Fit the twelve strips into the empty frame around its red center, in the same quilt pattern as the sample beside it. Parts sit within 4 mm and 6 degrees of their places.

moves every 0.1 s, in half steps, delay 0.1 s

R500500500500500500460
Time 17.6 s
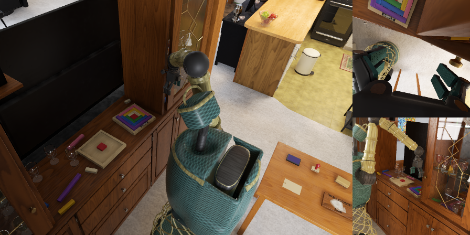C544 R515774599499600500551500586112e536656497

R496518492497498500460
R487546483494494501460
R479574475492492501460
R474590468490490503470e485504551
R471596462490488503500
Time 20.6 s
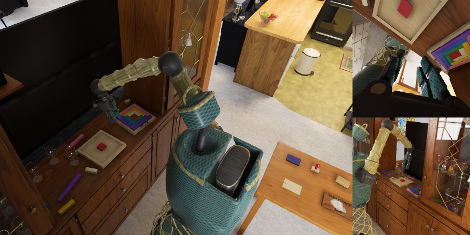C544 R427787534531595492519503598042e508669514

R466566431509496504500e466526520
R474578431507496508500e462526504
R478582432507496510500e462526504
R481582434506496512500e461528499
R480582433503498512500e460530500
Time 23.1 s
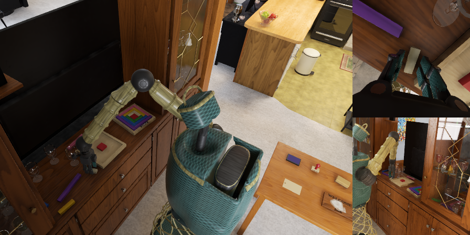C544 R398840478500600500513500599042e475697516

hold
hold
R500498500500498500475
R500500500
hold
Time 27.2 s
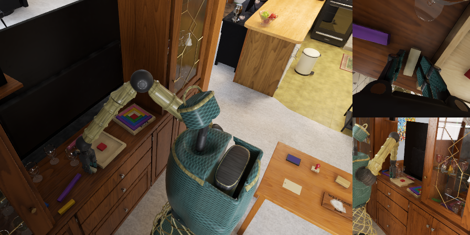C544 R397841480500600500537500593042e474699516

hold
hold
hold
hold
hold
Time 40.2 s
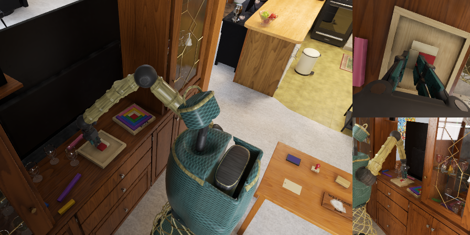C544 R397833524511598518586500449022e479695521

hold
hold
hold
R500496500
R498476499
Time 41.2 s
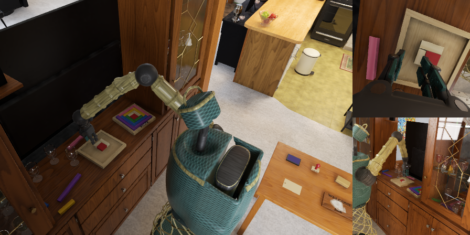C544 R388827526508599513587499450041e479696526

R397504521484494508500
R400504521486494509500
R417506518488494509500e470562535
R439504512492496507500e478548526
R468500506496498505500
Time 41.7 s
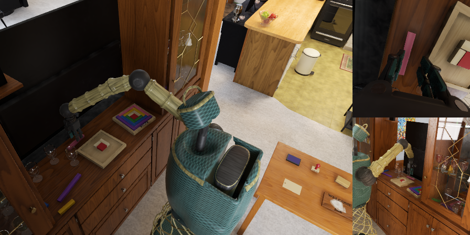C544 R363829532502600501589499455041e469714538

hold
hold
hold
hold
hold
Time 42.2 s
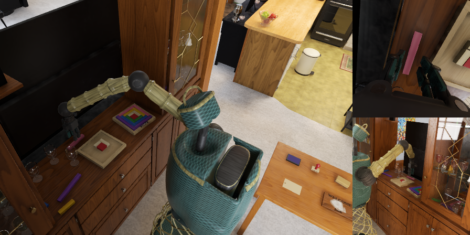C544 R360829532500600500590500456041e467717540

R500500497
R498500496
hold
hold
hold
R502520501
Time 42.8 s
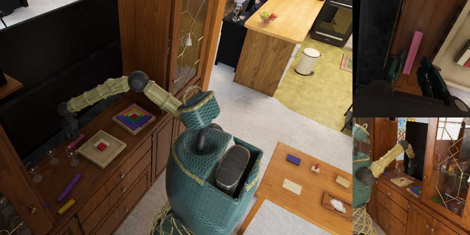C544 R360829532500600500590500456041e467717539

R502540501
R502550501
R502544501
R503532500
R501522498
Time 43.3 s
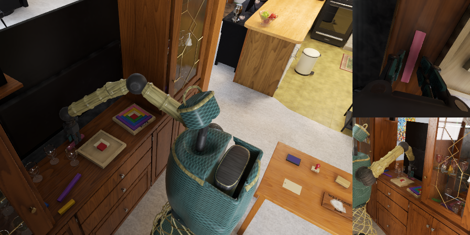C544 R360839532500600500590500456041e465722539

R500512500
hold
hold
R500498500500500500475
hold
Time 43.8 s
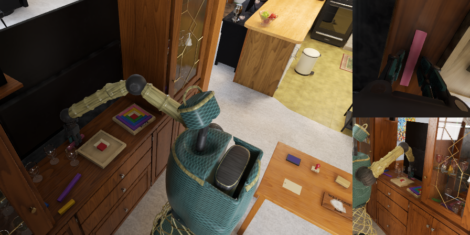C544 R360841532500600500590500456041e464723539

hold
R501500498
hold
hold
hold
R500478500
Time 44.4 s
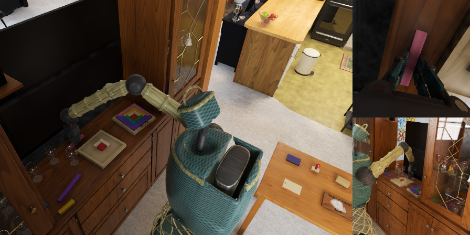C544 R360841532500600500590500456023e464723539

R502458501499502502500e514478508
R513452499e520468510
R530460500500502500500e525460506
R552466501501504498500e535446506
R570474499501506498500
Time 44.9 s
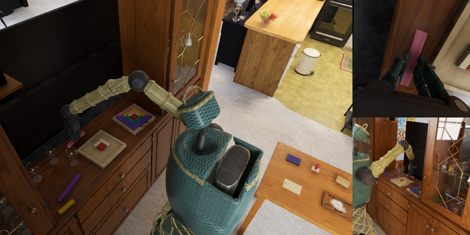C544 R363833532499600500589501455023e468716540

R579478501500508500500
R579480501498506499500
R570482499498506499500
R557488500e534462508
R534508500500502497500e514486508
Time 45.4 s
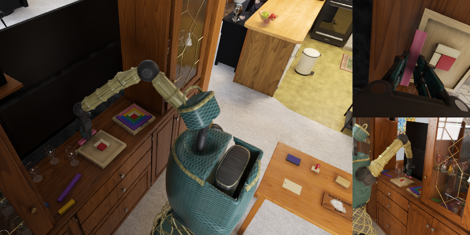C544 R383827532499600500586501449023e481699542

R513526499e495508504
R501524498e492510501
R500508500e497504500
Re500498500
hold
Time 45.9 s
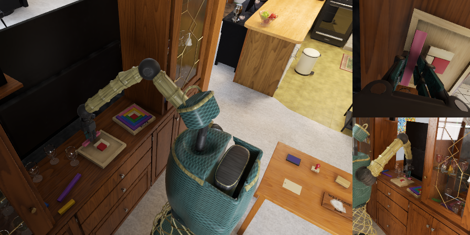C544 R388830532500600499586500449023e482698543

hold
hold
R500500500
R500500500
hold
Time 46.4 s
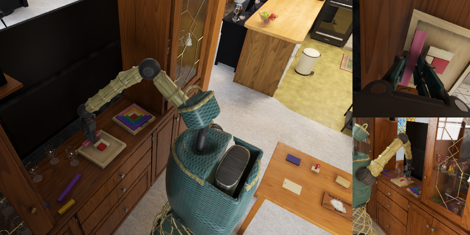C544 R388830532500600499586500449023e482698543

hold
hold
R501508498
R501516498
R500518500500502500500
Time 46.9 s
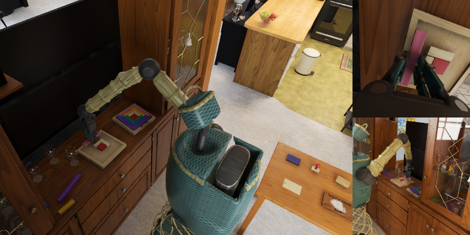C544 R388831532500600499586500449023e482699543

R500514500
R500510500
R500508500502500501510
R501506498500500500509
R501502498500500500500
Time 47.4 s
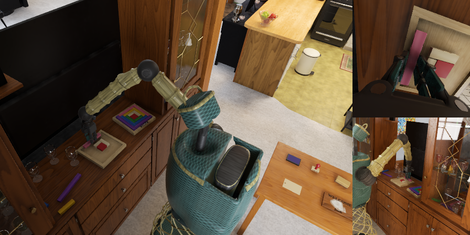C544 R388835532500600500585500448032e480700542

hold
R500496500
R501478498e511492505
R504462495500500500510e518482503
R513466482500504500500e517476490
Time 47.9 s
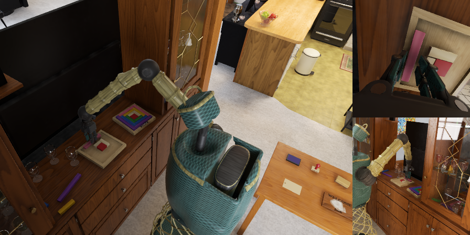C544 R388832532500600500585500448032e481699542

R526480465500508500500e515472476
R539490447500510500500e517466463
R547492435500514500500e518462451
R554494430501516498500e519462444
R554494430501514498500e520464445
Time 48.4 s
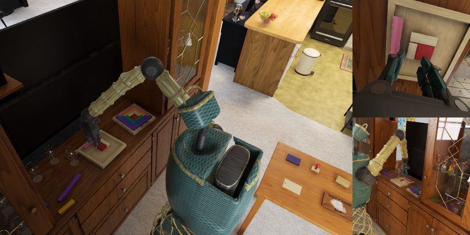C544 R397827519499600500580501440042e486691534

R543496442500512500500e519472454
R531496461500510500500e514480468
R517498480
hold
hold
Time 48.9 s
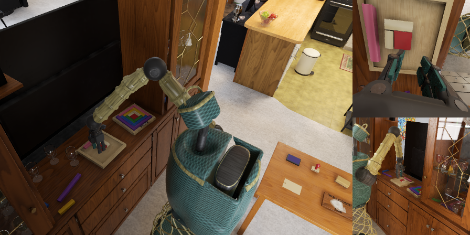C544 R406826508499600501574501433042e490684523

hold
hold
hold
R500498500
hold
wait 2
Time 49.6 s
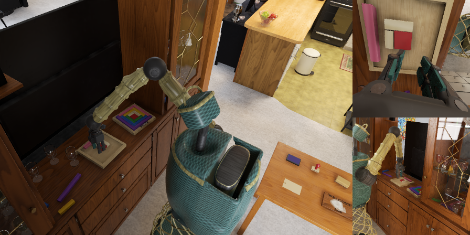C544 R406826508500600500575500433042e490684524

B500500504
B500500516
R500498497 B500500533
R498500493 B500500548
B500500558
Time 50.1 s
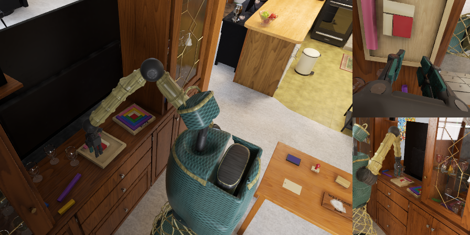C544 R402826497500600500579500439042e486684520

R500500497 B500500565
B500500567
B500500563
B500500555
B500500542
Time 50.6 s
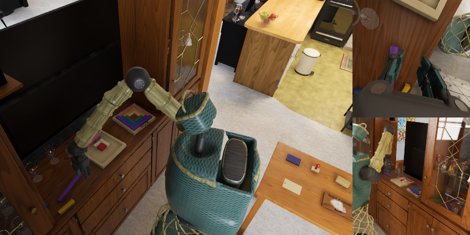C544 R395826457500600500591500459042e471684499

B500500527
hold
R501500506
hold
hold
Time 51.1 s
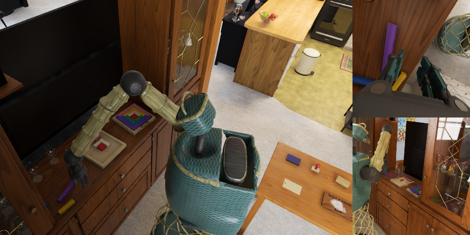C544 R395826446500600500594501465042e467684491

hold
R496500499
R477502501
R453506500
R431510499
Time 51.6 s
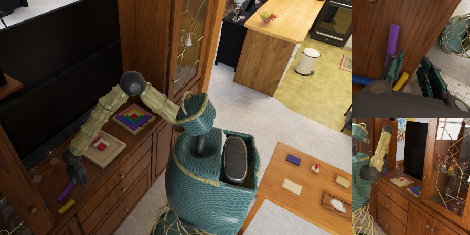C544 R391826446500600500594500465042e466685492

R423512500e455546507
R433510500e460540510
R452506502e473528503
R477502501e488514499
Re498504499
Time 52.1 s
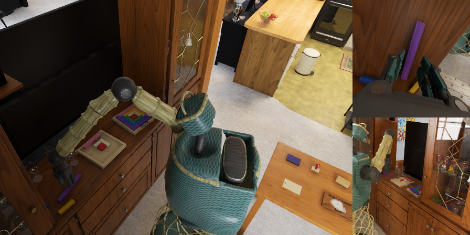C544 R374829447500600500594500465042e456695493

hold
R500498500
R500502500
R500520500498500499500
R502540501
